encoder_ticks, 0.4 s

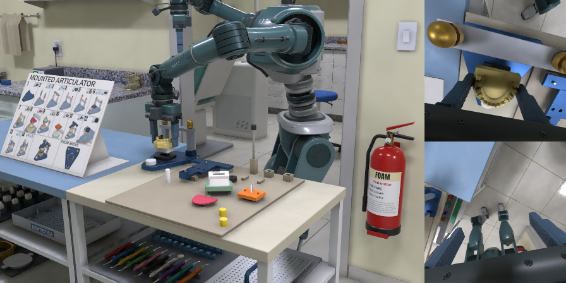R joints 116 37 -92 106 -66 97 -109, 398 -124 1191, 0 0 -100, 0 -100 0, 110. L joints 95 47 -115 100 90 -69 -78, 459 235 934, -1 0 -100, -77 64 0, 71. Torso joints 462. Base. Camera 416 1707 1332, -7 -96 -26, -100 8 -2
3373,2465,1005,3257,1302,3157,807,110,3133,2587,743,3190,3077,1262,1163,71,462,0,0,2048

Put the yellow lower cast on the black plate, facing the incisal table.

3372,2465,1005,3257,1302,3157,807,110,3124,2584,743,3183,3072,1269,1163,61,462,0,0,2048
